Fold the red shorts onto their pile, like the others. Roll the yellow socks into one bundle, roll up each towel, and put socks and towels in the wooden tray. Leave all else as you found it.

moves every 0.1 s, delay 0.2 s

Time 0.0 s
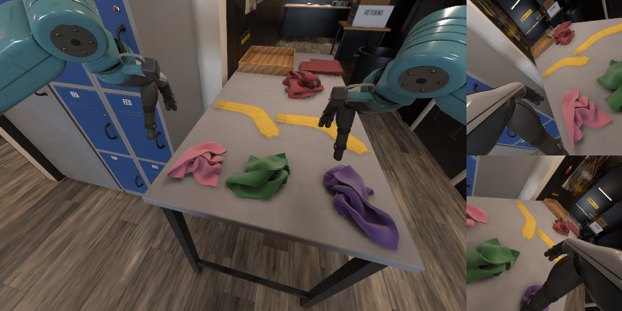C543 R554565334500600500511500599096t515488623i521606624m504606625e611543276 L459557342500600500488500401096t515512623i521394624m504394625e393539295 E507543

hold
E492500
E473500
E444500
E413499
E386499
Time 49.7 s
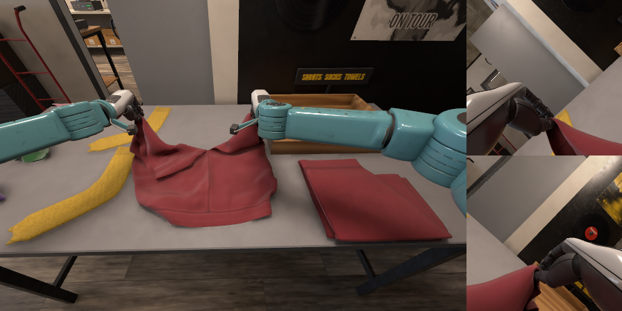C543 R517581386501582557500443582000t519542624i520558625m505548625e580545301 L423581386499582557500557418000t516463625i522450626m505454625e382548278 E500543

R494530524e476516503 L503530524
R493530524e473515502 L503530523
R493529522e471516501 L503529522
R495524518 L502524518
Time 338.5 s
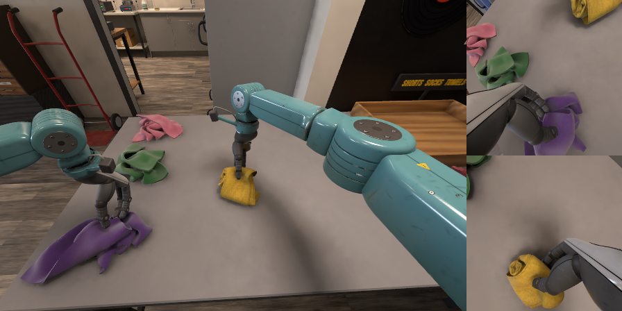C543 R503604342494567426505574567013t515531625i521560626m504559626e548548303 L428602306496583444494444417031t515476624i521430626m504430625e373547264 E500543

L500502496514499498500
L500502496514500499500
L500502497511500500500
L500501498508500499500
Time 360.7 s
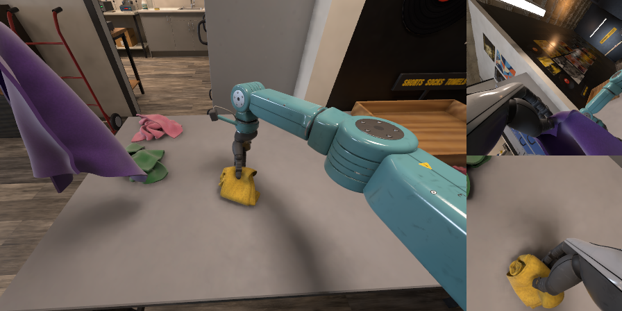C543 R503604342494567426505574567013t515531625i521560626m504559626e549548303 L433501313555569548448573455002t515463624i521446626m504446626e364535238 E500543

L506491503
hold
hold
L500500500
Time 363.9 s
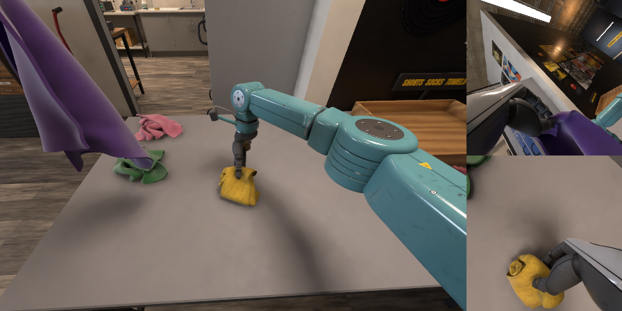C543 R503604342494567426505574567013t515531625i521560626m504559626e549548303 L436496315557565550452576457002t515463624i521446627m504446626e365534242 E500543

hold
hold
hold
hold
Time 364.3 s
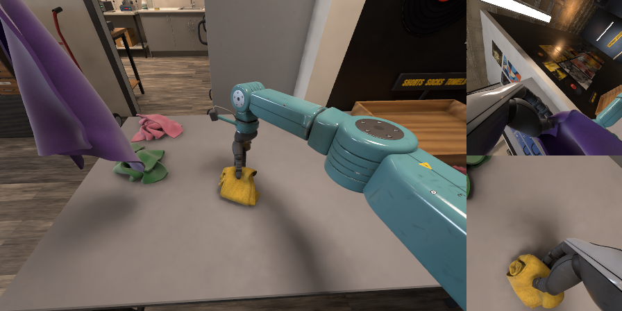C543 R503604342494567426505574567013t515531625i521560626m504559626e549548303 L436496315557565550452576457002t515463624i521446627m504446626e365534242 E500543

hold
hold
Rt500508498i500495499m500497499
Rt501513496i500492497m500495498
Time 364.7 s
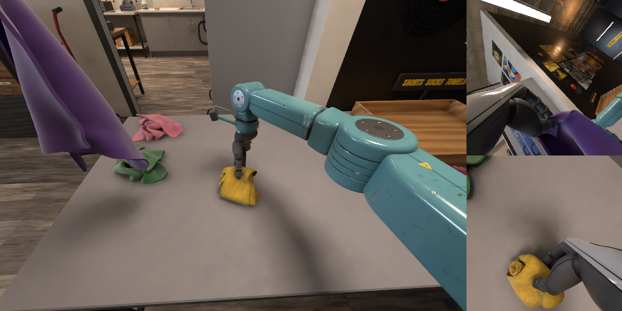C543 R503604342494567426505574567013t515531625i521560626m504559626e549548303 L436496315557565550452576457002t515463624i521446627m504446626e365534242 E500543

Rt502519494i499488496m500493498
hold
hold
hold
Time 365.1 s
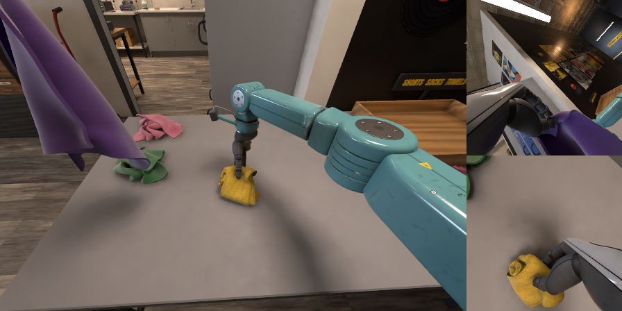C543 R503604342494567426505574567009t515533625i521557625m504558625e549548303 L436496315557565550452576457002t515463624i521446627m504446626e365534242 E500543

Rt501515495i500492497
Rt501514496m501496498
R500497499502500500500i500493497 Le501498497
R501491498505501500500t501513496i500493498
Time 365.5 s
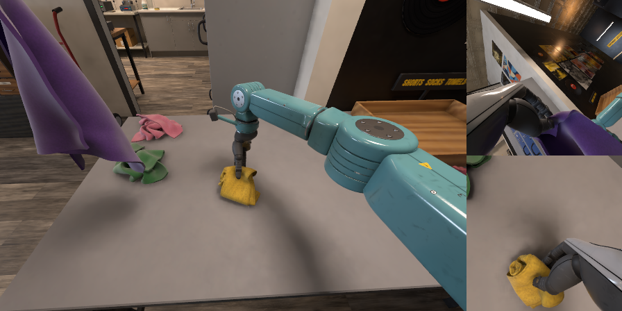C543 R503604342494567426505574567009t515533625i521557625m504557625e549548303 L436496315557565550452576457002t515463624i521446627m504446626e365534242 E500543

R503484496509502499500
R505478494512504499500i499493498
R508473494514505498500
R511471495514507498500t500512497
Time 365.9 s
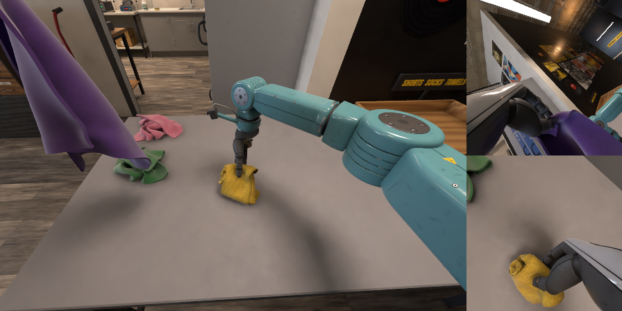C543 R504598341492576435508565576010t516533625i522558626m505558625e560544304 L436496315557565550452576457002t515463624i521446627m504446626e365534241 E500543

R514472498512508498500i500494498
R517473500510510497500t501511497
R520475501509511497500t501511497
R522476501509512497500m500496499e520481494
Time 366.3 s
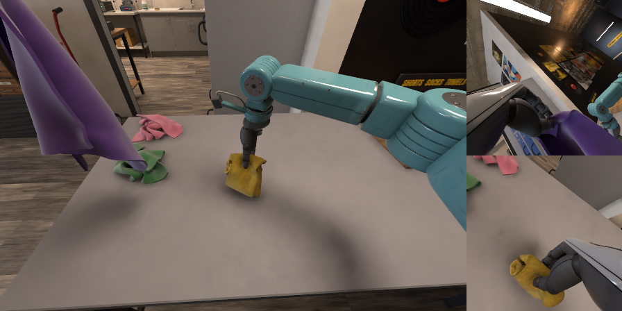C543 R510587341489587453520549585010t515533625i521558626m505558625e573536303 L436496315557565550452576457002t515463624i521446627m504446626e365534241 E500543

R523478502508513497500t501510497e518480493
R523479502507514497500e516485493
R524481503506514497500e515488493
R525483503505514497500t501509498i499495498
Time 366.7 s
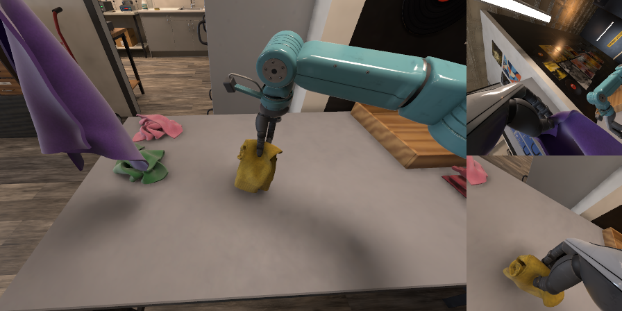C543 R519578342485593465536538585010t515533625i522558626m505559626e579530300 L436496315557565550452576457002t515463624i521446627m504446626e365534241 E500543

R525484504504514497500
R525485504504515497500
R525488504503515497500
R526491505502515497500m500496498
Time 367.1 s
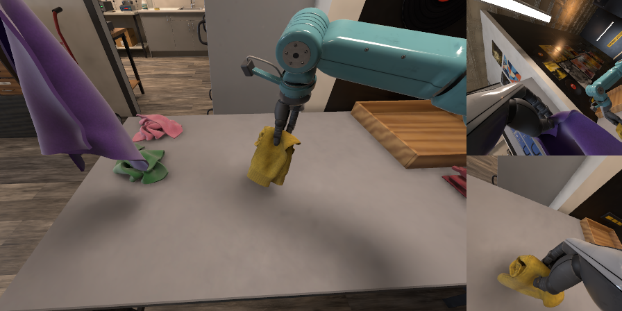C543 R531570344482596477558529576010t514533625i521558625m504559626e587524297 L436496315557565550452576457002t515463624i521446627m504446626e365534241 E500543

R526493505502515497500t502508498e508491494
R526493505502515497500i500495499e507487493
R525493506501515497500e504487494
R525494507501516497500e503491496
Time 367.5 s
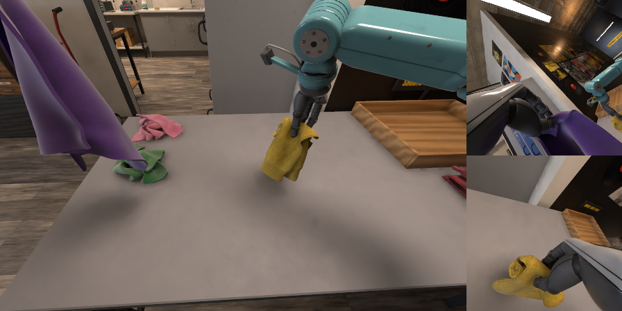C543 R541567346482597484573524564010t514533625i521558625m504559626e590522295 L436496315557565550452576457002t515463624i521446627m504446626e365534241 E500543

R525496507501516498500e502490495
R525496508501515498500t502507498e502492496
R524495508501515498500i500496498e501494497
R524497508501515498500e499492497
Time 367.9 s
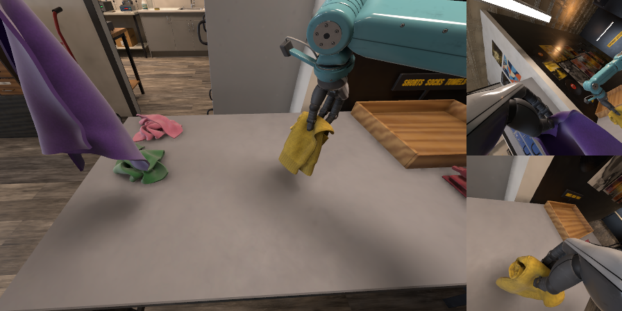C543 R552564349482598490587521545010t514533625i521558626m504559626e591517293 L436496315557565550452576457002t515463624i521446627m504446626e365534241 E500543

R525497508501516498500e498492498
R525498509501516498500t502509498i499495499e498497500
R521498508501513499500t502511497i499494498m500495498
R516500506500510499500i499493498
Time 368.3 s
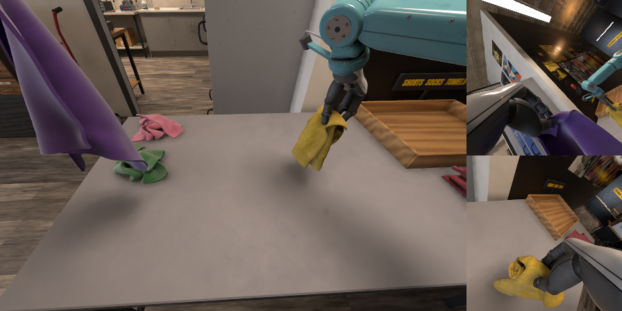C543 R562563353482598495595518524011t514533625i522558625m504558626e591515291 L436496315557565550452576457002t515463624i521446627m504446626e365535241 E500543

R510500504500506499500
hold
Ri500495498
Rt503510497
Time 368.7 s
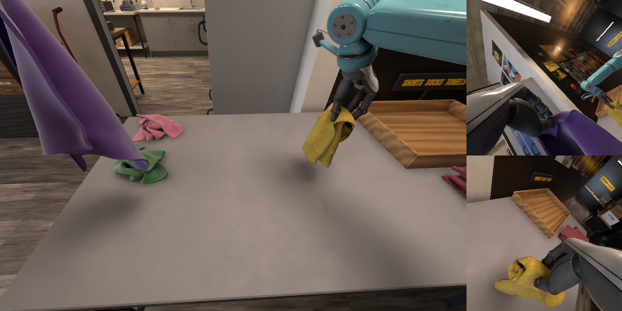C543 R568563356483598498598517512010t513533625i521557625m504558626e591515292 L436496315557565550452576457002t515463624i521446627m504446626e365534241 E500543

Rt503509498
R500500500500501500500
Rt503510497 B500498500
B501491500
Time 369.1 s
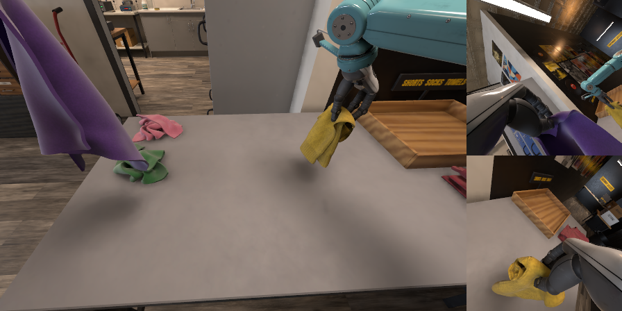C543 R568563356483599498598517511010t513533625i522557625m504558626e591515292 L436496315557565550452576457002t515463624i521446627m504446626e365534241 E500543

B503481501
B505471501
Rt503511497i499494498 B506463501
Rt503512497i499493498 B506455501
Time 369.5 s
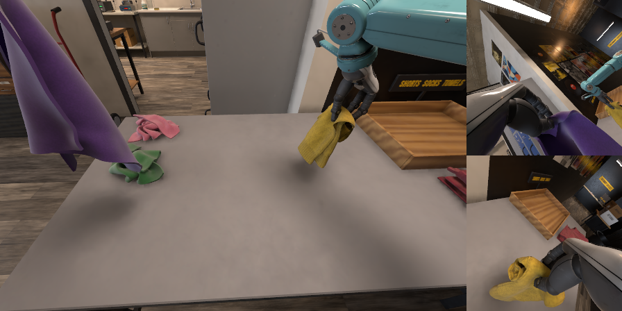C543 R568563356483599498598517511010t513533624i522557625m504558626e591515292 L436496315557564550452576457002t515463624i521446627m504446626e365534241 E500543

B507448501
B509443502
B509439502
Rt503511497i499494498 B509436502
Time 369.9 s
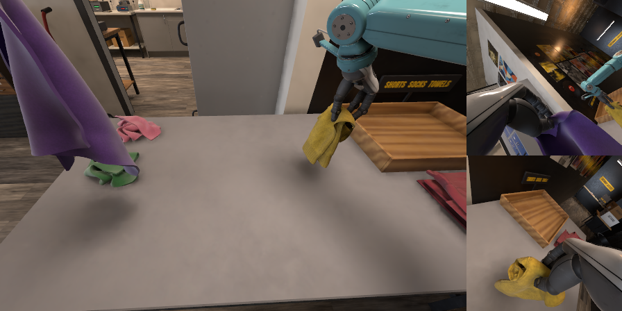C543 R568563356483599498598517511010t513533625i521557626m504558626e591515292 L436496315557564550452576457002t515463624i521446627m504446626e365534242 E500543

Rt503510497i499495498 B510435502
B510436501
Rt503509498 B509437501
B509440502
